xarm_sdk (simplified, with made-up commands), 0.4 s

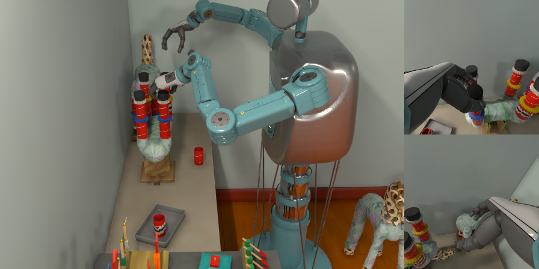R 517 -387 492, 27 40 -88, 82 -57 0, 67, tips 15 6 124, 21 88 126, 4 87 125. L 536 -36 435, 15 -55 -82, -96 -26 0, 48, tips 19 -15 125, 22 -78 126, 4 -77 125. Base. Camera 411 1487 1133, -1 -87 -50, -100 1 0
right.set_servo_cartesian([517.3, -387.5, 492.0, -179.7, -28.9, 55.4])
right.set_gripper_position(591)
right.move_thumb(14.9, 5.8, 124.4)
right.move_index(21.3, 88.1, 125.7)
right.move_middle(3.6, 87.0, 125.2)
left.set_servo_cartesian([536.1, -36.1, 435.4, -179.8, -35.0, -74.8])
left.set_gripper_position(424)
left.move_thumb(18.6, -14.8, 124.6)
left.move_index(22.2, -78.0, 125.8)
left.move_middle(4.3, -77.4, 125.3)
base.move(0.0, 0.0, 0.0)

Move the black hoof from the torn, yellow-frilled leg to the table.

right.set_servo_cartesian([517.7, -387.6, 491.7, -179.7, -28.9, 55.4])
right.set_gripper_position(594)
right.move_thumb(15.0, 5.0, 124.4)
right.move_index(21.2, 88.3, 125.6)
right.move_middle(3.7, 87.2, 125.2)
left.set_servo_cartesian([536.2, -35.5, 443.3, -179.8, -35.0, -75.1])
left.set_gripper_position(490)
left.move_thumb(16.0, -10.7, 124.5)
left.move_index(21.2, -82.0, 125.8)
left.move_middle(4.3, -81.4, 125.3)
base.move(0.0, -0.1, 0.0)
